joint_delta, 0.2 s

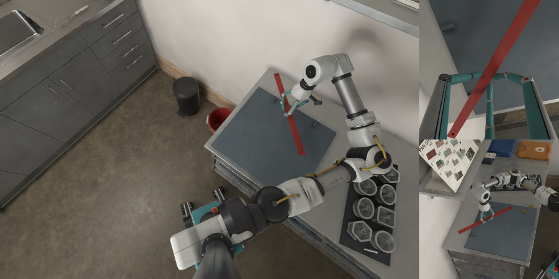R joints 94 95 -72 94 -89 106 104, 393 -568 115, 0 0 -100, 26 97 0, 25, tips 0 -25 199, 13 10 198, -13 10 198. Torso joints 274. Base. Camera 116 -34 913, 33 -13 -93, -38 -92 -1

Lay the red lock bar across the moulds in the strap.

R499501501509506500521485t500510498i498494499m503493498 B500500500
